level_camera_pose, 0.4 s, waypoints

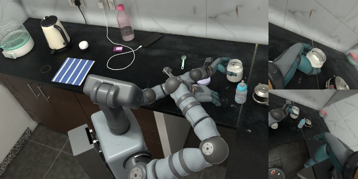R 85 924 700, 0 100 0, 93 0 36, 96, tips 15 -12 123, 21 106 124, 4 106 125, -13 107 122, -28 104 102. L 300 1096 1038, 90 41 -15, -17 0 -99, 70, tips 16 -5 125, 21 -90 125, 3 -91 125, -13 -88 122, -27 -86 109. Camera 2060, -15 74 66, 98 19 0
R521731425500600500593500536096t500500500i500500500m500500500r500500500l500500500 L575774510590541485483500401070t500500500i500500500m500500500r500500500l500500500

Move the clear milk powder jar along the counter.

L553772492588541477475500403056t502466495i499519499m501511499r500503500
